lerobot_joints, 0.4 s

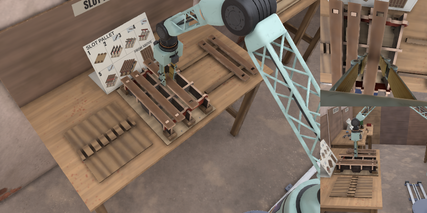R joints 2 53 84 -1 43 0, 928 -37 958, 0 -1 -100, -1 -100 1, 44. Torso joints 221. Base. Camera 185 649 2171, 43 -37 -83, -64 -76 1
{"j1.pos": 2.0, "j2.pos": 52.5, "j3.pos": 84.3, "j4.pos": -1.2, "j5.pos": 43.1, "j6.pos": -0.5, "grip.pos": 25, "t1.pos": 220.6, "forward.pos": 0.0, "left.pos": 0.0, "turn_left.pos": 0.0}

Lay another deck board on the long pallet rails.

{"j1.pos": 0.5, "j2.pos": 53.3, "j3.pos": 84.4, "j4.pos": -0.2, "j5.pos": 42.2, "j6.pos": 0.2, "grip.pos": 20, "t1.pos": 220.6, "forward.pos": 0.0, "left.pos": 0.1, "turn_left.pos": 0.0}
